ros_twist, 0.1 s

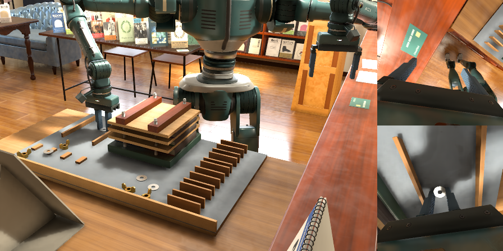R 233 -432 24, 0 0 -100, -51 -86 0, 27. L 390 286 264, 0 0 -100, -20 -98 0, 110. Base. Camera 1495 -231 603, -91 7 -42, 7 100 2

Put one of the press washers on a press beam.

right_twist: {linear: {x: 0.028, y: 0.016, z: 0.130}, angular: {x: 0.00, y: 0.00, z: 0.00}}
right_gripper: {position: 0.021}
left_twist: {linear: {x: 0.000, y: 0.000, z: 0.000}, angular: {x: 0.00, y: 0.00, z: 0.00}}
left_gripper: {position: 0.110}
cmd_vel: {linear: {x: 0.000, y: 0.000}, angular: {z: 0.00}}
